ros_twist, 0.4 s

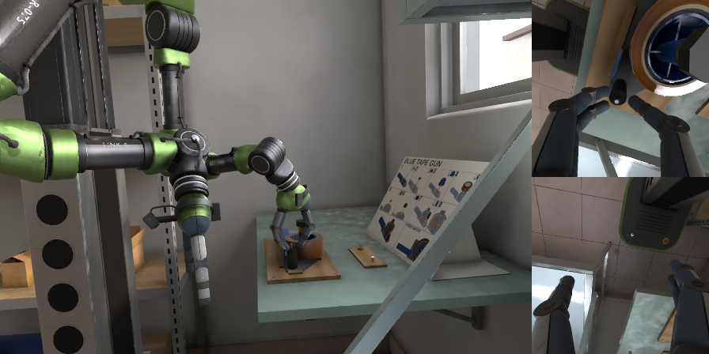R 182 -220 107, 0 0 -100, -26 96 0, 126, tips 0 -75 146, 12 74 147, -12 74 147. L 379 37 81, -7 -3 -100, 96 27 -7, 25, tips 0 20 145, 12 -22 146, -12 -22 147. Base. Camera 297 -811 338, 3 99 -10, 100 -3 -6

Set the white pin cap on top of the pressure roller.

right_twist: {linear: {x: 0.000, y: 0.000, z: 0.000}, angular: {x: 0.00, y: 0.00, z: 0.00}}
right_gripper: {position: 0.126}
right_thumb: {thumb_x: 0.000, thumb_y: 0.000, thumb_z: 0.000}
right_index: {index_x: 0.000, index_y: 0.000, index_z: 0.000}
right_middle: {middle_x: 0.000, middle_y: 0.000, middle_z: 0.000}
left_twist: {linear: {x: 0.123, y: -0.077, z: 0.064}, angular: {x: 0.03, y: -0.05, z: -0.31}}
left_gripper: {position: 0.036}
left_thumb: {thumb_x: 0.000, thumb_y: 0.007, thumb_z: 0.000}
left_index: {index_x: 0.000, index_y: -0.001, index_z: 0.000}
left_middle: {middle_x: 0.000, middle_y: -0.001, middle_z: 0.000}
cmd_vel: {linear: {x: 0.000, y: 0.000}, angular: {z: 0.000}}
